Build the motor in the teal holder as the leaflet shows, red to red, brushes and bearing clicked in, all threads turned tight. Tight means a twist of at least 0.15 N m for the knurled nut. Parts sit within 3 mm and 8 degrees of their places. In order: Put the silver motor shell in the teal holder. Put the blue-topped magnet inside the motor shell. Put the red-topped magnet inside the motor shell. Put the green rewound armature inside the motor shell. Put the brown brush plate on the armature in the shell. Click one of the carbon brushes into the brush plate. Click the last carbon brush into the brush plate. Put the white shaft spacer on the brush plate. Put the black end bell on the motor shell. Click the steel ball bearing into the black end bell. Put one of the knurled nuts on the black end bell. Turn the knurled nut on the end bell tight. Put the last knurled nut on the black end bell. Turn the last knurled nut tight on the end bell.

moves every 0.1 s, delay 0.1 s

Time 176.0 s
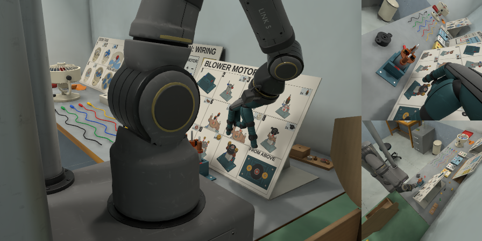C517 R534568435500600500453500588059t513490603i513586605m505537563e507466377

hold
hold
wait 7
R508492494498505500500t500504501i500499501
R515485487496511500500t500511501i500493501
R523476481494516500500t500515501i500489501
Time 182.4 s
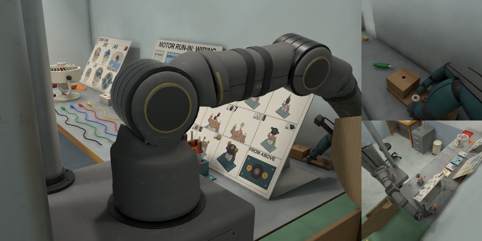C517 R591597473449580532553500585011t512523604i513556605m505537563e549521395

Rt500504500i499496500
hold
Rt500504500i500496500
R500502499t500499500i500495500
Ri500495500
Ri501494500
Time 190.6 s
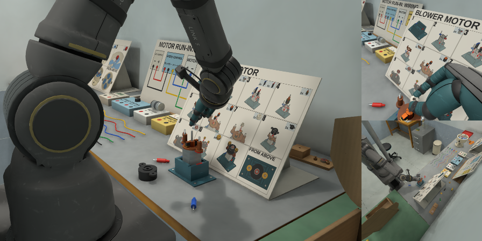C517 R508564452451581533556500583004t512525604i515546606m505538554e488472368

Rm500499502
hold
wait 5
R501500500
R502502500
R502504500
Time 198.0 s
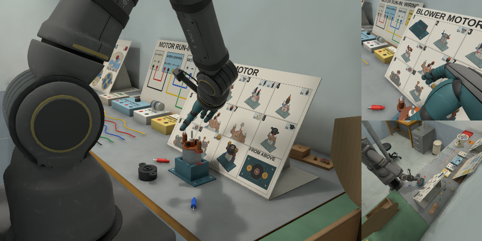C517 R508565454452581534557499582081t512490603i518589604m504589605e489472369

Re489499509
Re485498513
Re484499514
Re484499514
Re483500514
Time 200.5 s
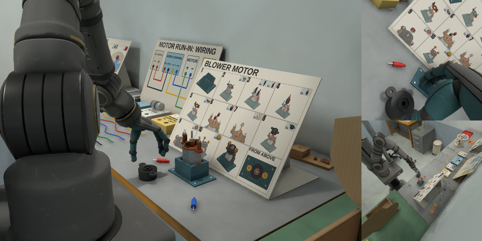C517 R478587451500600500585500552064t513502605i518580605m504578605e455476388

R501500499500500500500m500501500
Rm500501500
hold
R501502500
R500509501
R500515501
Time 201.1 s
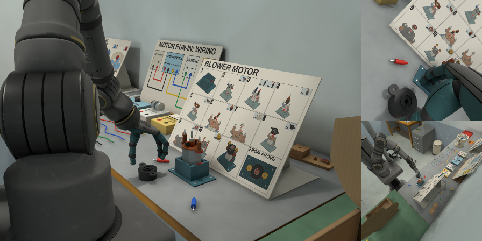C517 R478588450500600500586500552064t513501605i518578605m504578605e455477389

R500519501
R501519500
R501516500501500499500
R501512499
hold
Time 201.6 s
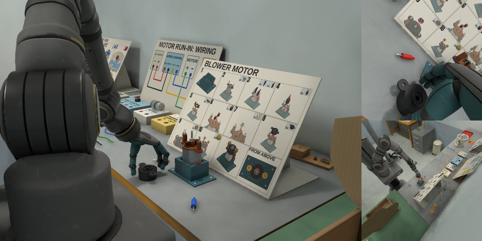C517 R478596451500600500586500552064t513501605i518578605m504578605e453481394

hold
hold
hold
Rt500503500i500496500m500496500
Rt500504500i500495500m500495500
Rt500504500i500495500m500495500
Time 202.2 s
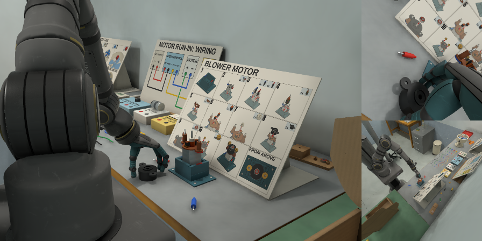C517 R478597451501600500585499552061t513502605i518575605m504576605e452483395

Rt500504500i500495500m500495500
Rt500504500i500495500m500495500
Rt500504500i500495500m500495500
Rt500504500i500495500m500495500
Rt500504500i500495500m500495500
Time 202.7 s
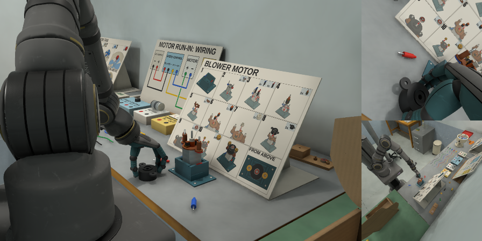C517 R478597451501600500585499552047t513508605i518568605m504568605e452483395

Rt500504500i500498500m500495500
Rt500500499m500499500
Rt500505500i500497500
Rt500510499i500495499m500498499
Rt500512499i500493499m500497499
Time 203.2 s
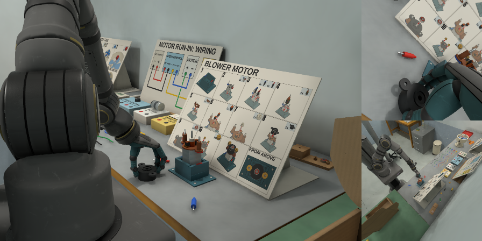C517 R478597451501600500585499552044t513509604i518566605m504566606e452483395

Rm500496499
Rt501512499i500492499m500494499
hold
R501497500m500495499
R501490500
R501484500
R501479499
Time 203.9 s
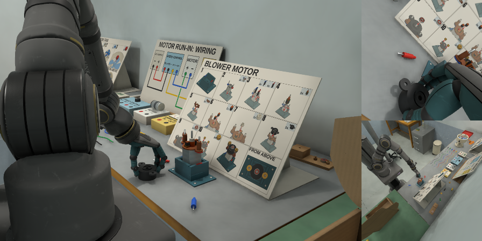C517 R478596451501600500586499552042t513510604i518565605m503565605e452482395

R501481499
R501487500
hold
hold
hold
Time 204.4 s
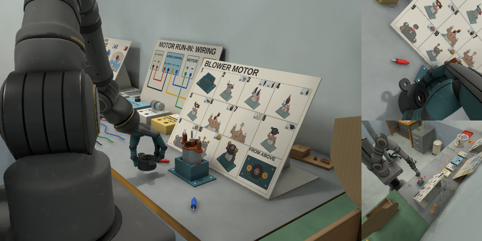C517 R478590451501600500585499552042t513510604i518565605m503565605e454478391

R505489500
R510477500
R516463501500499501500
R521454501
R526449503
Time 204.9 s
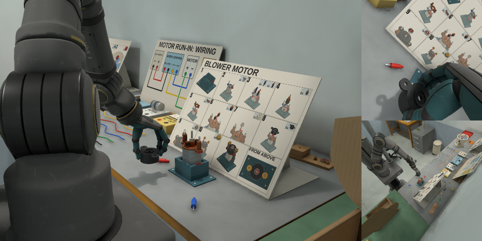C517 R480583451501600500585499552042t513510604i518565605m503565605e457475387

R530448503
R536455504
R541466504500499500500
R542482504
R539496504
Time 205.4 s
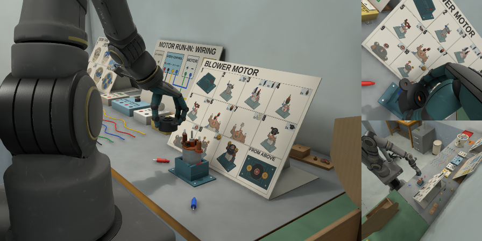C517 R494563453500600500585500553042t513510604i518565605m503565605e464468375

R531506503e505505510
R522510502
R513508501
hold
hold
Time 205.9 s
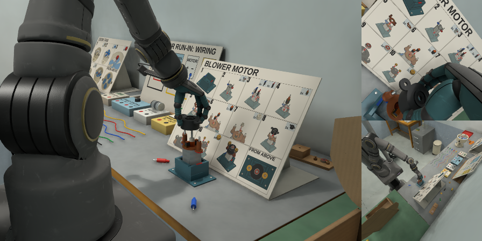C517 R506564454500600500585500553042t513510604i518565605m503565605e466470378

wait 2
R500500499
R500500498500500499500
R501502498
R501504499
R501506499
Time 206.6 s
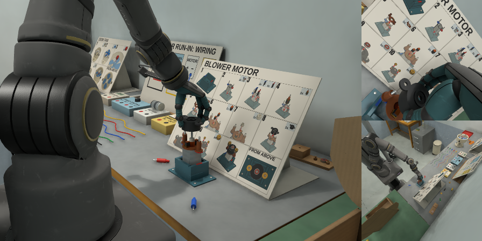C517 R506565454501600500585499553042t513510604i518565605m503565605e466470378

R501506499
R501506499
R501506500
R501506500
R501506500
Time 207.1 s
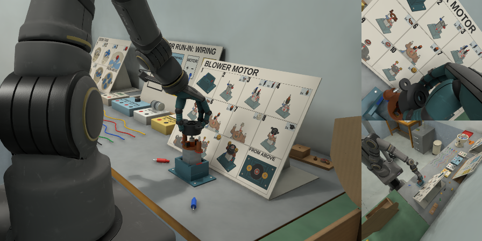C517 R506568454501600500585499553042t513510604i518565605m503565605e466471380

R501506499
R501507499
R501507499
R501506500
R501506500
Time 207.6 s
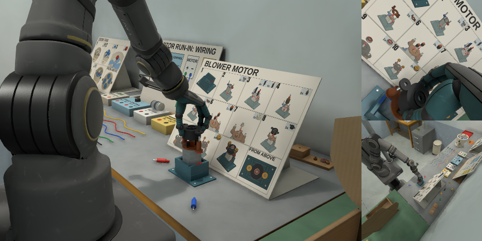C517 R506571454501600500585499553042t513510604i518565605m503565605e466472382

R501506500
R501506499
R500506499
R500506499t502512499i499492499
R500507500
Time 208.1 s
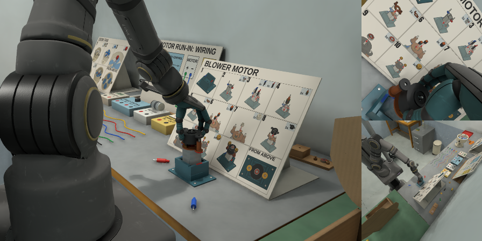C517 R506574454501600500585499553042t513510604i518565605m503565605e466473384

R501507500
R501506500
R501505500
hold
R500502499
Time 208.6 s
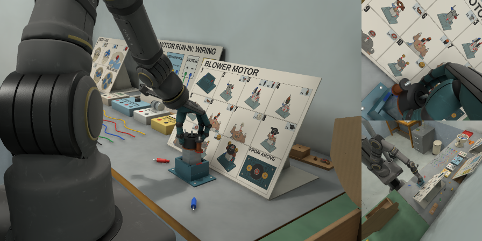C517 R506576454501600500585499553042t513510604i518565605m503565605e466474386

R501499499
hold
R501500500
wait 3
R500500499t501507500i500496500m500497500
Rt500501500i500499500m500499500
Rt500499500i500501500m500501500
Rt500498500i500501500m500502500
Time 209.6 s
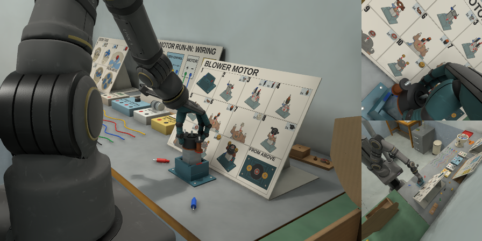C517 R506576454501600500585499553043t513509605i518565606m503565606e466474385

Rt500498500i500502500m500502500
Rt500497500i500503500m500503500
Rt500493500i500509500m500509500
Rt500496500
hold
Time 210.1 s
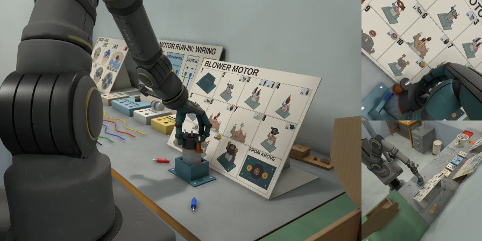C517 R506576454501600500585499553053t513505605i518570606m503570606e466474386

hold
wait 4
R501497500
R501492500
R501487499
R501483499
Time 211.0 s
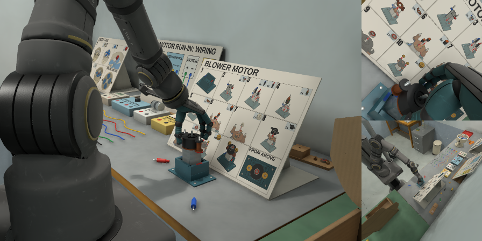C517 R506575454501600500585499553060t513503605i518576606m503576606e466474385

R501480499
R501477499
R500478500
R501485499
hold
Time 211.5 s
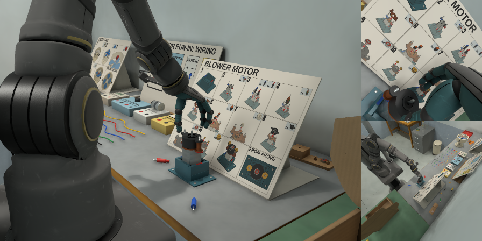C517 R506567454501600500585499553060t513503605i518576606m503576606e467471379

hold
hold
hold
Rt500499500i500502500m500496499
Rt500495500i498506500m500484493
Rt500490499i496510499m501466477
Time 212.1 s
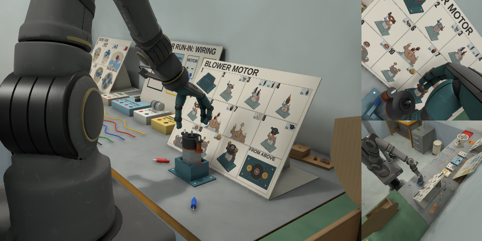C517 R506565454501600500585499553060t513502605i518577606m503573605e467470378

Rt500488499i496510498m502467465
Rm501480466
Ri498504499
Ri499502500m500499493
Rm500500498
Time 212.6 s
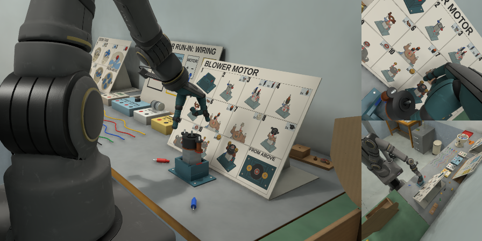C517 R506565454501600500585499553060t513490603i513589604m505537564e467470378

hold
R501499500501500500500t500506501i500498501
R507495503503498500500t500512501i500492502
R513489506507496500500t500515501i500489502
R521483509510494500500t500512500i500489501
R525479510511492500500t500511500i500489500
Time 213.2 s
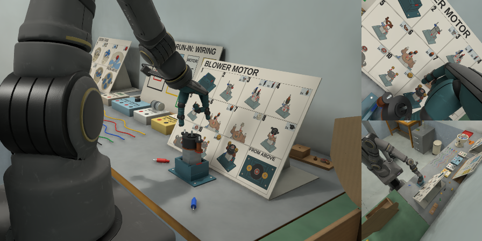C517 R509563455501600505583496555043t513503605i513580606m505537563e467470378

R529476509513491499500t500513500i500490500
R531473507514491498500t500508500i500490500
R532471504514490498500i500490500
R533469502513490497500t500502500
R535470498512489496500t500502500i500494500
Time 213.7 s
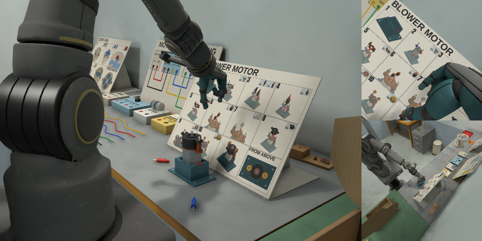C517 R521552459501597524575483564023t513515605i513564606m505537563e470468373

R535472495511489496500t500503500e519498483
R535476489508489497500t500501499i500496499e521499482
R535480484505490497500t500506499i500493498m500500498e518500485
R534489478501490499500t500502500i500499500m501500500
R533497473498491500500
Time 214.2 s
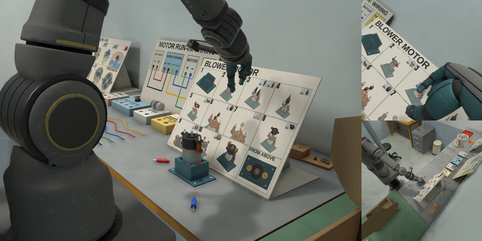C517 R536542456501593536562471573014t513520604i513556605m505537562e477467367

R533505466493493502500m500500501
R532511461490495504500i500501500
R531516456487497505500
R530519452485499506500
R529520449483501506500
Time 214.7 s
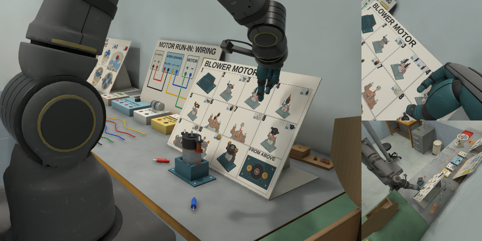C517 R549545440494597525556483581016t513519604i513559605m505537563e483469366

R526520448483503506500
R524518450483504506500
R520516454485504505500
R514511468489503503500
hold
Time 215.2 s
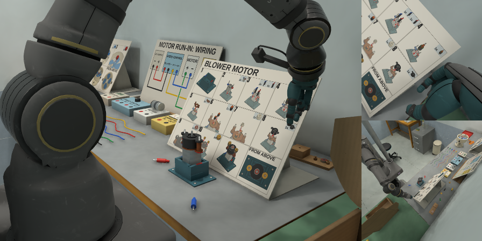C517 R559553418486599502560507580016t513519604i513559605m505537563e488471367

R502501495
hold
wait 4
R500500501
hold
hold
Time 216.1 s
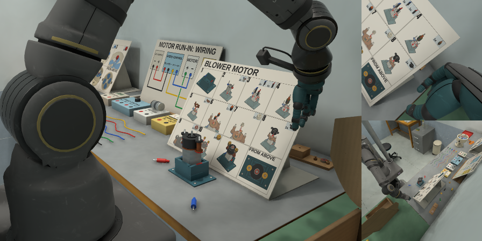C517 R560554416486599499561510579016t513519604i513559605m505537563e488471367

hold
hold
B508498500
B522496500
B537493500
B547491500
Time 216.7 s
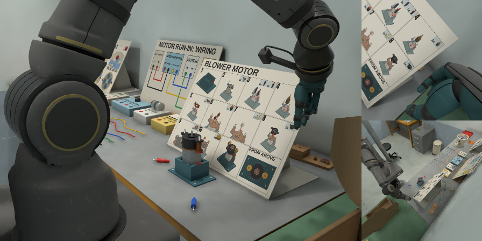C517 R563554417486599499561509579016t513519604i513559605m505537563e492471369

B552490500
B550490500
B541492500
B527495500
hold
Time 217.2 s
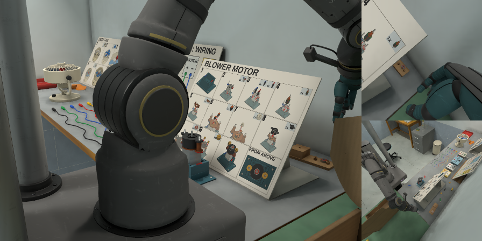C517 R587555429485599499561510579016t513519604i513559605m505537563e515471380

hold
R499500499 B500500500
R506509506502500501500
R513519513503501502500
R517527519505501502500
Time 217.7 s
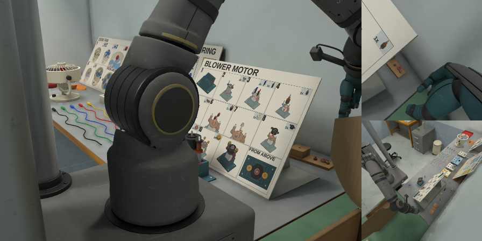C517 R590555431485599499561510579016t513519604i513559605m505537563e518472382

R520531523507501503500
R522534528510501506500
R523534531512501510500
R520533534513502512500
R517532536514502513500
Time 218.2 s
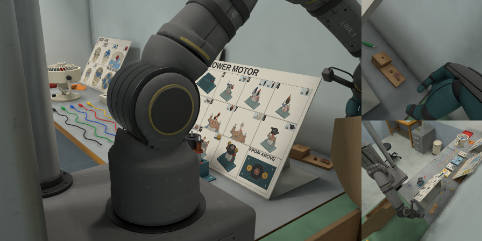C517 R598568441478597510561506579016t513519604i513559605m505537563e532483387

R511532537513504511500
R506532537511506508500
R502530535509507505500
R501527532507507503500
R500522526506506502500
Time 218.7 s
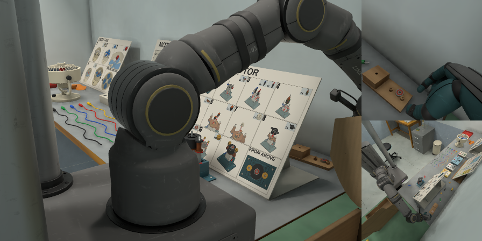C517 R602582458465589527565503576016t513519604i513559605m505537563e543502391

R499517520505505502500
R499510512
hold
hold
hold
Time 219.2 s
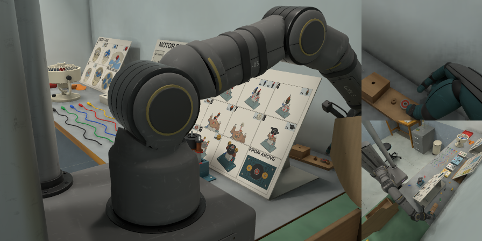C517 R602589466464587535570500572016t513519604i513559605m505537563e545509394

hold
hold
hold
R500499499
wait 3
R498505502
R495511505
R493517507
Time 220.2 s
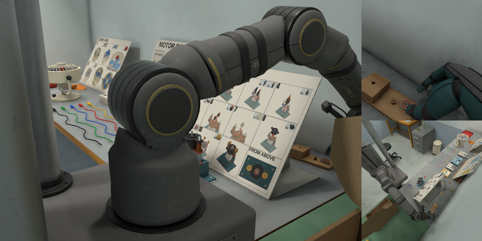C517 R602589466464587535570500572016t513519604i513559605m505537563e545509394

R493518507
R496516505
R498512503
hold
hold
